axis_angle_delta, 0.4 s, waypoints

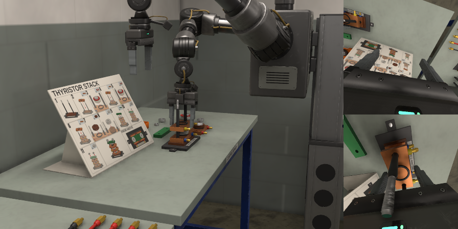R 413 2 84, 0 11 -99, -100 2 0, 70. L 449 311 328, 0 0 -100, 0 100 0, 110. Base. Camera -77 1574 487, 31 -92 -22, -95 -32 0

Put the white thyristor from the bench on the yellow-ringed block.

right position: 0.2 -1.0 13.8; rotation: 0.10 -0.27 -0.96 1.1
left position: 0.0 0.0 0.0
base: 0.0 0.0 0.0
